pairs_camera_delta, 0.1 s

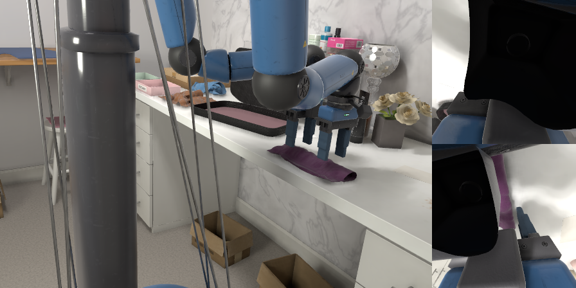R 297 23 988, -6 95 32, 85 -12 51, 54. L 232 -10 1078, -6 94 32, -85 12 -51, 54. Base. Camera 1126, 6 -94 -32

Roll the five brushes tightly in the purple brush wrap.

R: position x=+2 y=+4 z=+3 | L: position x=+3 y=+4 z=+4 | base forward=+0 left=+0 turn_left=+0.0
